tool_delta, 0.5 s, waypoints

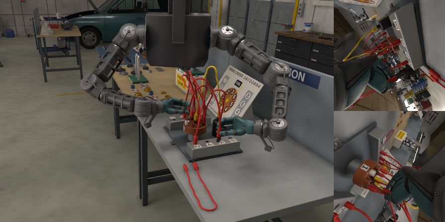R 103 515 1219, 98 16 -9, 9 3 100, 10, tips 16 36 124, 20 61 126, 4 61 124, -12 55 122. L 234 535 1052, -96 13 -24, 25 0 -97, 9, tips 16 -36 123, 22 -60 125, 4 -60 124, -13 -58 122. Base. Camera 1500, 1 39 92, 100 -2 0

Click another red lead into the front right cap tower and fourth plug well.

R495507528490500498490t502522491i500485495m500495498r500500500 L507494452489500499491t501481492i499513495m500504498r500502500 B499503450
